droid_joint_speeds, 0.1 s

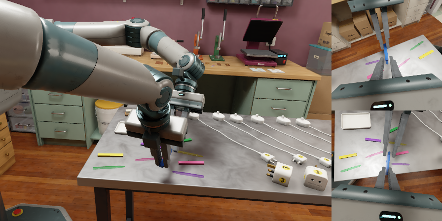R joints 113 38 -125 103 -63 43 -27, 634 -132 60, 10 42 -90, 97 -25 -1, 12. L joints 95 20 -105 78 135 -55 115, 651 -66 64, -18 -63 -75, -96 26 1, 22. Torso joints 585. Camera 655 -669 434, -3 92 -40, 100 6 5

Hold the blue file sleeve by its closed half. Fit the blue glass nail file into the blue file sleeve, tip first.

[-0.01, -0.02, -0.01, 0.01, -0.02, -0.03, 0.03, 1.00, 0.01, 0.16, 0.05, -0.02, 0.02, -0.16, -0.11, 0.83, 0.000]
